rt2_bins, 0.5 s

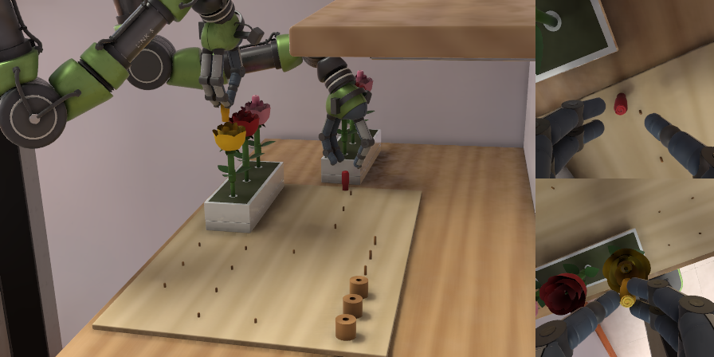R 374 65 250, -1 0 -100, -28 -96 0, 7, tips 0 -13 146, 12 11 147, -12 11 147. L 557 280 79, 1 0 -100, 88 -48 1, 36, tips 0 27 145, 12 -26 146, -12 -26 147. Base. Camera 797 -1203 546, -25 91 -32, 97 25 -4

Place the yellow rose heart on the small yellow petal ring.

0 134 125 111 129 128 128 255 128 128 128 128 128 128 128 128 128 128 128 128 128 128 128 182 128 128 128 128 128 128 128 128 128 128 128 128
